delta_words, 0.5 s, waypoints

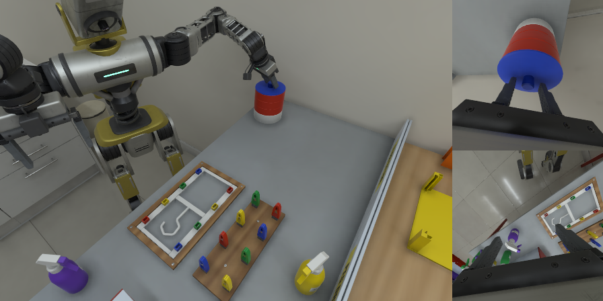R -375 361 379, 0 100 0, 86 0 52, 110. L 171 508 917, 43 87 26, -52 0 86, 46. Base. Camera 675, -2 70 72, 100 3 0

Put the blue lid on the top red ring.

R right 0 L right 3 up 21 near 1 tipaway 0 open 37 B500500500
